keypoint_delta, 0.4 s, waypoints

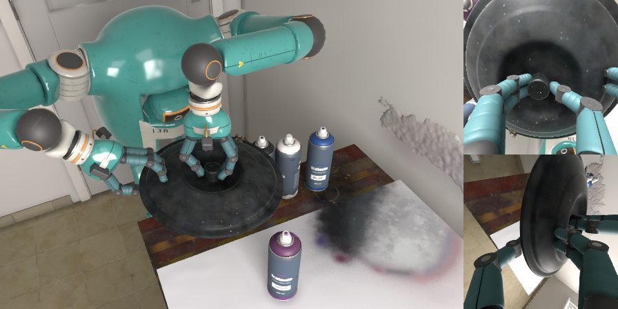R -192 578 575, 68 72 14, 71 -69 13, 41, tips 0 -29 145, 12 30 146, -12 30 146. L -70 573 599, -1 100 -9, -100 -1 -1, 27, tips 0 21 144, 12 -22 146, -12 -23 147. Camera 817, -3 66 75, 100 5 0

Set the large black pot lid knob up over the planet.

R613455516510491489490513479t500507498i500493500m500494500 L614452497515500504485499498t500473487i500523491m500524491
